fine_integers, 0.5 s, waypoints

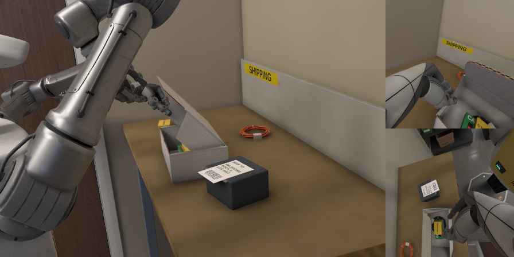R 452 58 264, 83 11 -55, -42 -53 -74, 15, tips 15 28 134, 16 73 136, 7 47 80, -11 44 71. L 623 217 139, 35 -65 -67, -88 -47 -1, 0, tips 16 -37 136, 18 -57 136, 7 -47 74, -11 -44 66. Base. Camera -45 -881 506, 53 78 -32, 81 -59 -9
45200,5844,26408,-21088,10814,-10467,1515,1491,2837,13420,1608,7293,13581,704,4651,7975,-1069,4366,7113,62252,21682,13941,21830,-13155,9699,0,1616,-3711,13598,1767,-5701,13606,697,-4711,7402,-1081,-4443,6566,0,0,0

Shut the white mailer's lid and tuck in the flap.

49800,11106,27983,-15911,15982,-8557,1521,1462,2858,13417,1584,7319,13489,688,4671,8002,-1070,4374,7034,62255,21672,13865,21814,-13182,9649,21,1821,-4718,13359,1880,-4981,13396,699,-4711,7414,-1080,-4442,6575,0,4,0
